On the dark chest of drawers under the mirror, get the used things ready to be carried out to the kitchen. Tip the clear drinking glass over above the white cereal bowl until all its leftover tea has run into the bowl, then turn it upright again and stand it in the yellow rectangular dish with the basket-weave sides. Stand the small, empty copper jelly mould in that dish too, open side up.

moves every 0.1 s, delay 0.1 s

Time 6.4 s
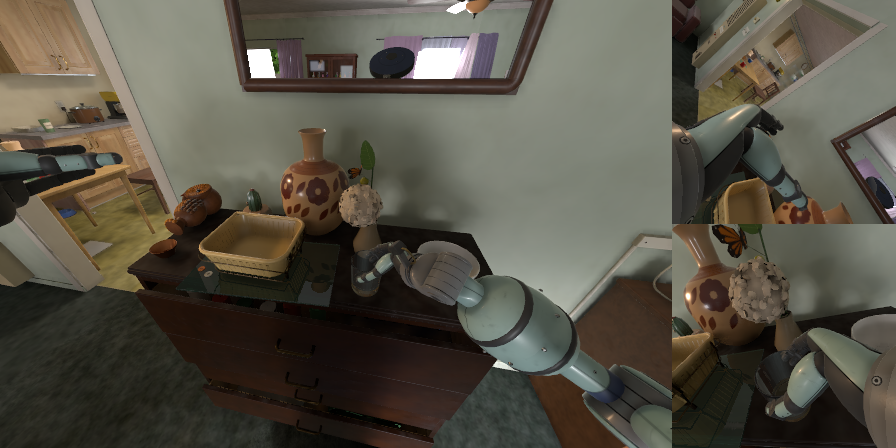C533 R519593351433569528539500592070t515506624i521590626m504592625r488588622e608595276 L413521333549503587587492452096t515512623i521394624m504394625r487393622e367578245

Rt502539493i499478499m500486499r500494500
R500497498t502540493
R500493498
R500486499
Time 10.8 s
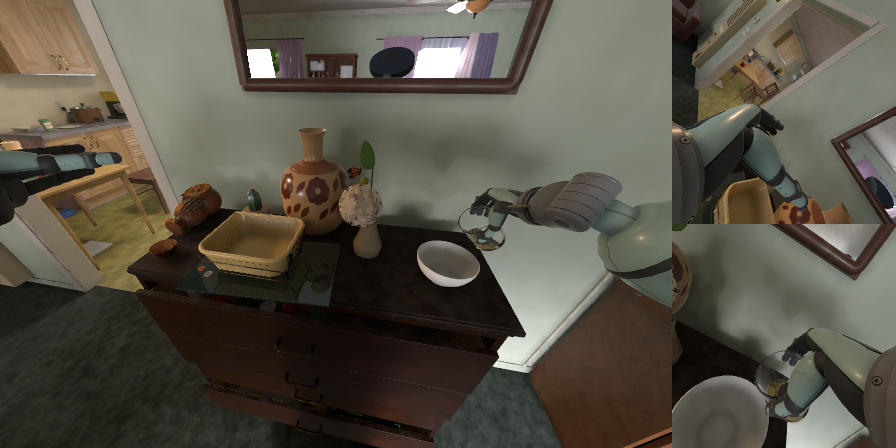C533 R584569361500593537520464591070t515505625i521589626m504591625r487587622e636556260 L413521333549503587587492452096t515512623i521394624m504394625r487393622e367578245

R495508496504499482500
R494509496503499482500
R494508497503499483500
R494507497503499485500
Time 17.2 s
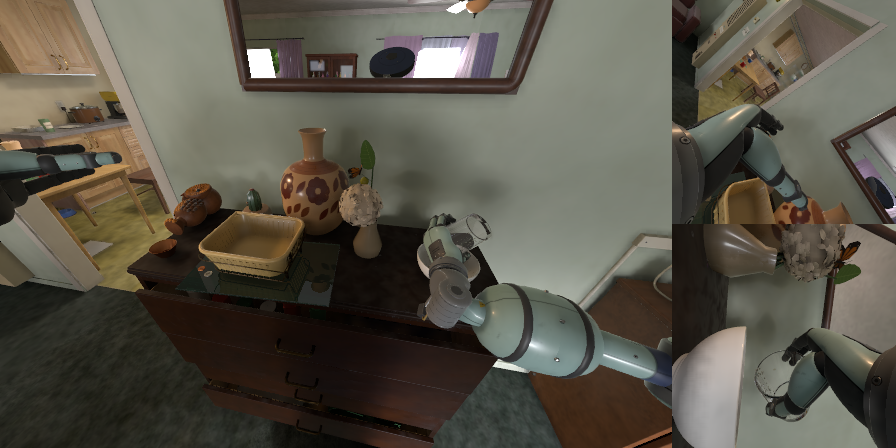C533 R572579359579526556459455579070t515505624i521589626m504591625r488587622e620578277 L413521333549503587587492452096t515512623i521394624m504394625r487393622e367578245

hold
hold
hold
hold
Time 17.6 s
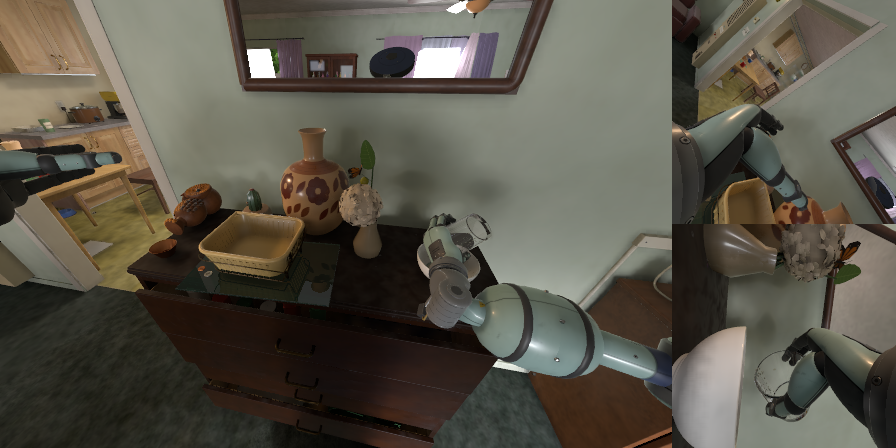C533 R572579359579526556459455579070t515505624i521589626m504591625r488587622e620578277 L413521333549503587587492452096t515512623i521394624m504394625r487393622e367578245

hold
R501498499499500502500
R503497499499501505500
R505496499498501509500
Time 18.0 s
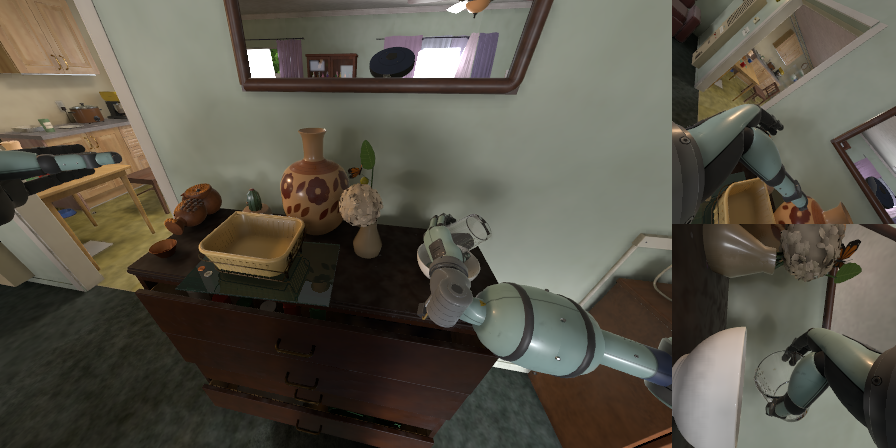C533 R572579359578528555460455580070t515505624i521589626m504591625r488587622e620578277 L413521333549503587587492452096t515512623i521394624m504394625r487393622e367578245

R506496499497500512500
R508495500497500515500
R510494501496501518500
R510492501496501519500e504491500
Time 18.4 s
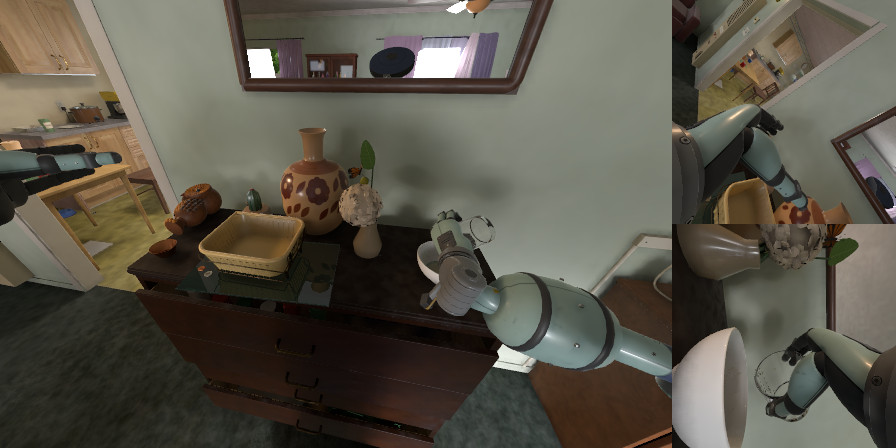C533 R575578359572545553469451582070t515505624i521589626m504591625r488587622e622576275 L413521333549503587587492452096t515512623i521394624m504394625r487393622e367578245

R510491501496501519500e505489500
R509489500496500519500
R510487500495500519500
R509484500496500519500
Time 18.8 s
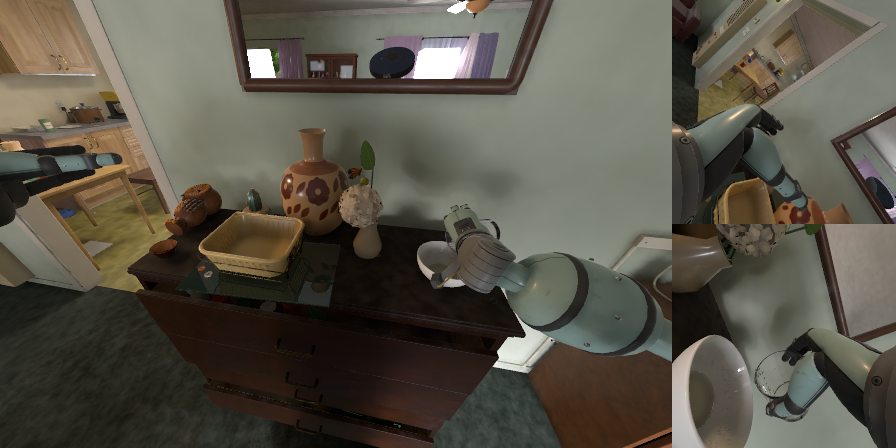C533 R578576360556566549484450585070t515505624i521589626m504591625r488587622e626571273 L413521333549503587587492452096t515512623i521394624m504394625r487393622e367578244

R508483500496500519500
R501484499496499518500
R494485497495499518500
R482488493495500518500
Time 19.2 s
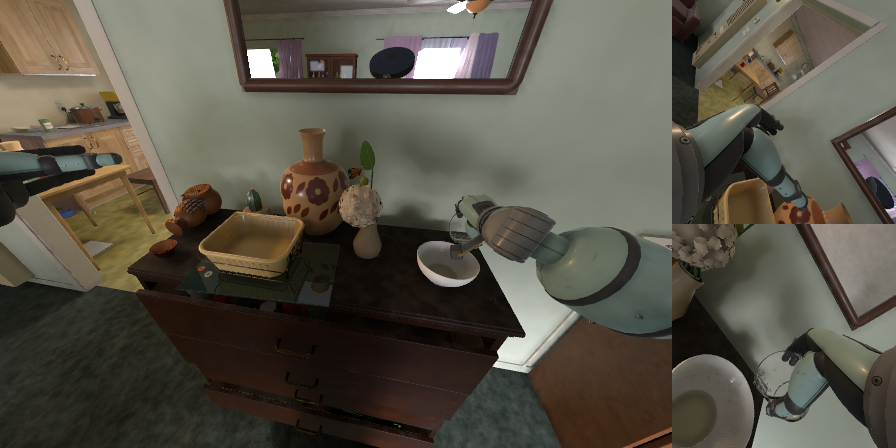C533 R579571360536582545496453588070t515505624i521589626m504591625r488587622e629566270 L413521333549503587587492452096t515512623i521394624m504394625r487393622e367578244

R471490490495500519500
R460492488495499519500e476516529
R453493486495499518500e470517533
R448494485495499518500e465519535
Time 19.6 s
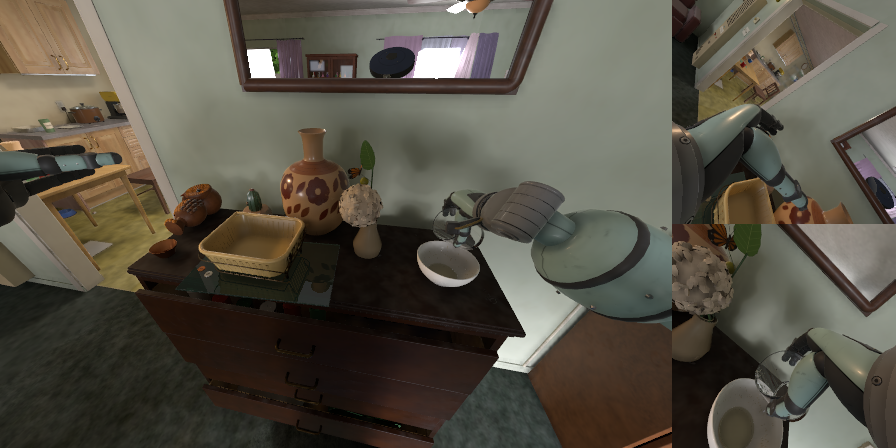C533 R565568357511592538507461592070t514505624i521589626m504591625r488587622e625568276 L413521333549503587587492452096t515512623i521394624m504394625r487393622e367578245

R447494484495499518500e462519534
R447495484495499518500e460518531
R447495484495499518500e459518528
R447495484495499518500e458517525
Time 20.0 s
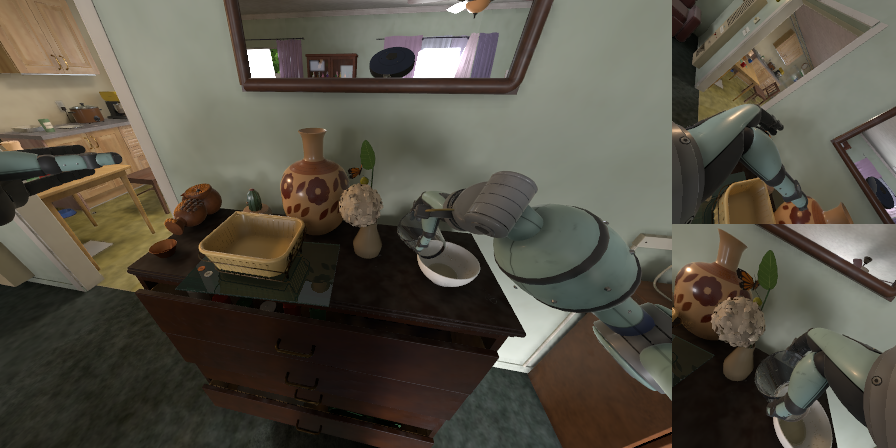C533 R542566351486594532515470594070t514505624i521589626m504591625r488587622e612575288 L413521333548503587587492452096t515512623i521394624m504394625r487393622e367578245

R448496484495499518500t502540493e458517521
R448495485495499518500e457517518
R448495486495499518500e457516514
R448497489494499518500e458516511
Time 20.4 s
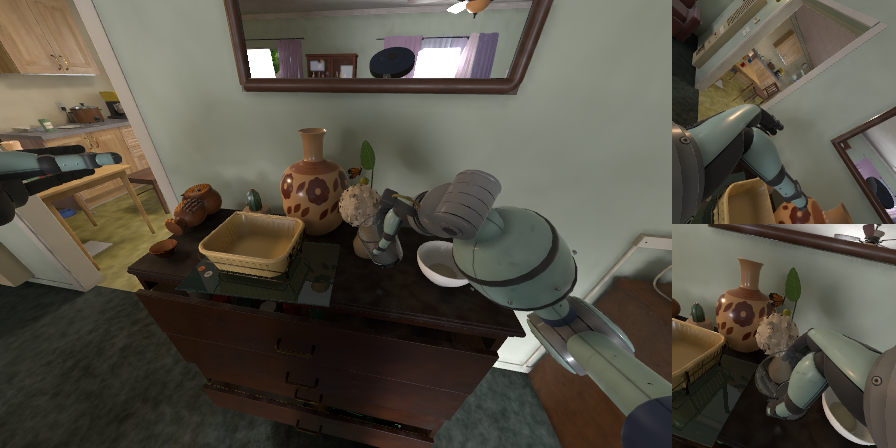C533 R519565345462589525520482596070t514505624i521589626m504591625r488587622e595581297 L413521333548503587587492452096t515512623i521394624m504394625r487393622e367578245

R448497494494499518500
R449497502495499517500
R450496510496499515500
R451496517497499512500
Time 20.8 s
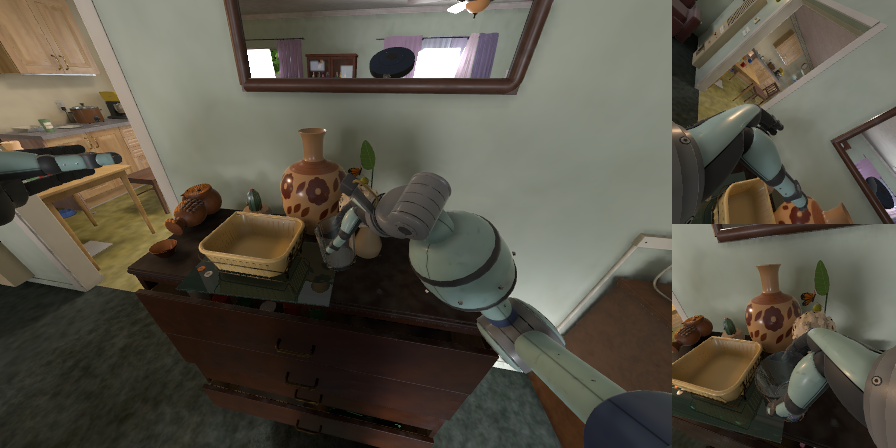C533 R497564345440578517522495597070t514505624i521589626m504591625r487587622e578587302 L413521333548503587587492452096t515512623i521394624m504394625r487393622e367578245

R451496521498500508500
R451495524500500505500e469486513
R451495525t503540493r500494499e479470519
R452495526e479465519
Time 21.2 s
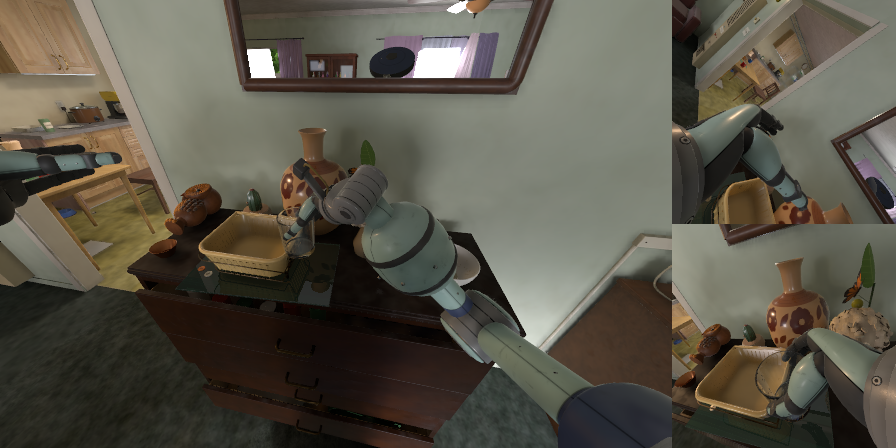C533 R476562355432572515521500598070t514505624i521589626m504591625r487587622e562586305 L413521333548503587587492452096t515512623i521394624m504394625r487393622e367578245

R452494526e468471514
R451494526e459478508
R451495525e456478505
R453495524e461471505
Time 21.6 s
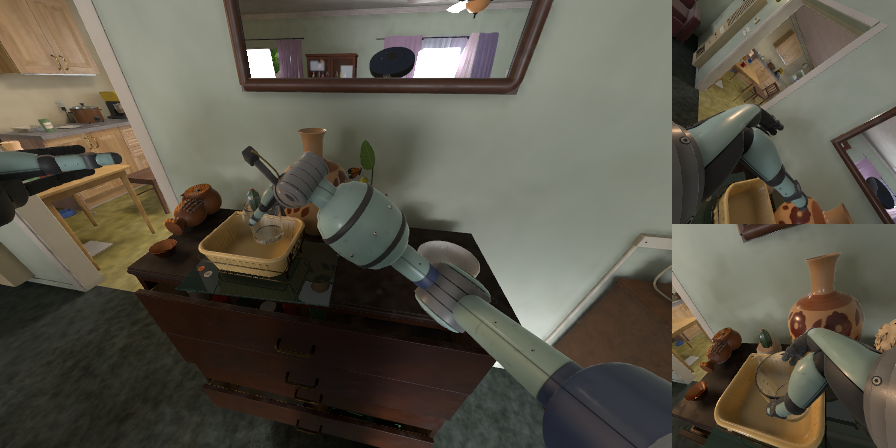C533 R455561366432572515521500598070t514505624i521589626m504591625r487587621e550575311 L413521333548503587587492452096t515512623i521394624m504394625r487393622e367578244

R456497523e468463506
R464502520e475462506
R472508517e480469503
R482516511e488480501
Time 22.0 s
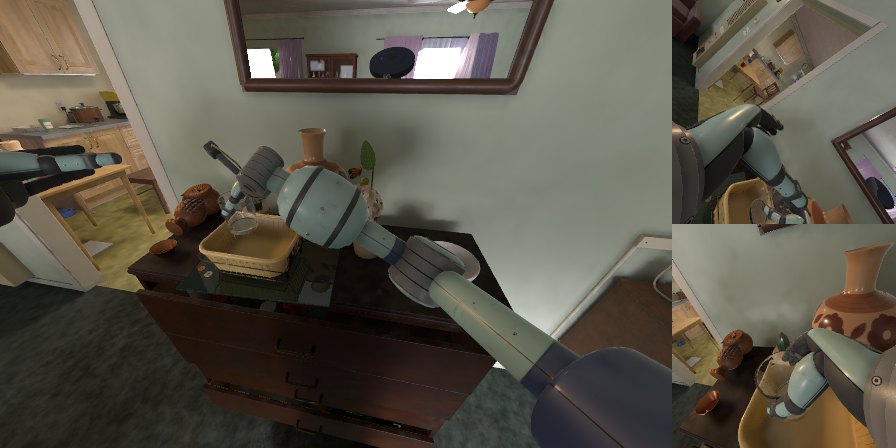C533 R437562376432572515521500598070t514505624i521589626m504591625r487587621e537562314 L413521333548503587587492452096t515512623i521394624m504394625r487393622e367578244

R490522506e494487501
R498528503e501492502
R502530501e504497501
R503528499e500499501
